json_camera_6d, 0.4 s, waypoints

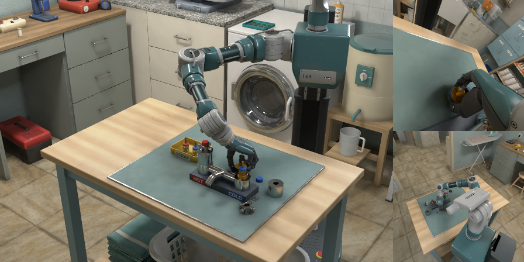R 153 125 1810, 3 88 47, 97 -14 21, 35, tips 15 21 124, 24 71 126, 6 71 125, -9 40 60, -21 40 54. Base. Camera 1001, -1 -88 -47
{"arm": {"position": [0.153, 0.125, 1.810], "rotation": [-0.253, -0.445, 0.859, 0.967, -0.140, 0.213], "gripper": 0.035, "thumb": [0.015, 0.021, 0.124], "index": [0.024, 0.071, 0.126], "middle": [0.006, 0.071, 0.125], "ring": [-0.009, 0.040, 0.060], "little": [-0.021, 0.040, 0.054]}, "base": [0.000, 0.000, 0.000]}

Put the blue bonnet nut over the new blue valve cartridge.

{"arm": {"position": [0.152, 0.104, 1.798], "rotation": [-0.314, -0.437, 0.843, 0.949, -0.170, 0.266], "gripper": 0.020, "thumb": [0.016, 0.036, 0.121], "index": [0.023, 0.063, 0.124], "middle": [0.006, 0.064, 0.123], "ring": [-0.010, 0.041, 0.057], "little": [-0.021, 0.041, 0.051]}, "base": [0.000, 0.000, 0.000]}
